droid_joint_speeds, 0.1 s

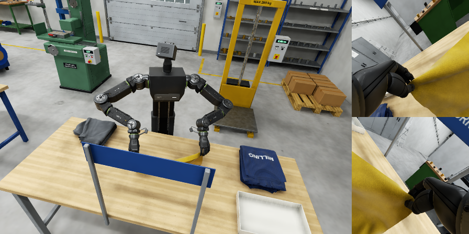R joints 69 59 -86 111 33 -58 69, 560 -233 202, 14 0 -99, 99 0 14, 1, tips 14 36 102, 17 51 105, 4 49 105, -11 45 102, -23 46 92. L joints 54 50 -67 111 28 -67 61, 563 187 200, 14 0 -99, -99 4 -14, 0, tips 10 -37 102, 18 -50 106, 4 -50 105, -10 -44 103, -23 -46 92. Torso joints 845. Base. Camera 1445 -180 1155, -80 16 -58, 14 99 7

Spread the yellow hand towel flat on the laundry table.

[-0.10, 0.12, 0.00, 0.36, -0.17, -0.18, 0.19, 1.00, 0.000, 0.000, 0.000, 0.000, 0.000, 0.000, 0.000, 0.000, 0.000, 0.000, 0.000, 0.000, 0.000, 0.000, 0.000, -0.11, 0.33, -0.01, 0.42, -0.10, -0.14, 0.30, 1.00, 0.000, 0.000, 0.000, 0.000, 0.000, 0.000, 0.000, 0.000, 0.000, 0.000, 0.000, 0.000, 0.000, 0.000, 0.000, 0.001, 0.000, 0.000, 0.00]
